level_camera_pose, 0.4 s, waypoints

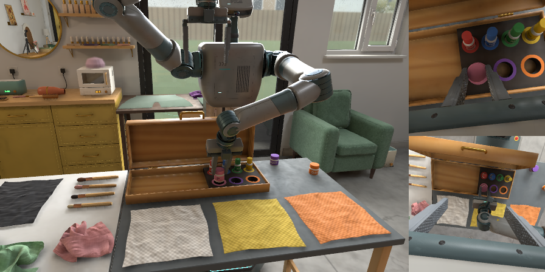R 8 89 984, 0 100 0, 99 0 15, 128. L 66 518 966, -7 91 41, 99 0 17, 39. Base. Camera 600, 0 36 93, 100 -1 0
R502522496500600500599500515128 L517630491493591541599500517039 B500500500

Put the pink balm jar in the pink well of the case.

R502522496500600500599500516128 L517632491493591542599500516031
